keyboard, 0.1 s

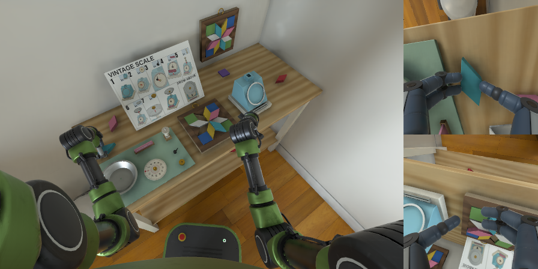R 181 730 480, -4 91 42, -68 29 -68, 33, tips 0 -26 130, 12 25 131, -12 25 131. L -458 795 393, 0 100 0, -34 0 94, 27, tips 0 22 129, 12 -22 130, -12 -22 131. Base. Camera 1621, 0 86 51, 100 0 0

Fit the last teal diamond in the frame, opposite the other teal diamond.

L> r6 x15
